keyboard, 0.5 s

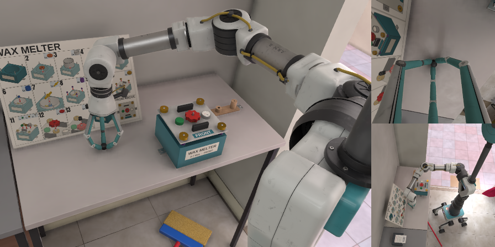R -167 739 745, 0 100 0, 27 0 -96, 12, tips 0 -10 198, 11 6 199, -13 7 199. Base. Camera 753, 8 64 77, 99 -13 0

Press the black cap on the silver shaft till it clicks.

> d10 r19 w2 x12 thumb 0 0 1
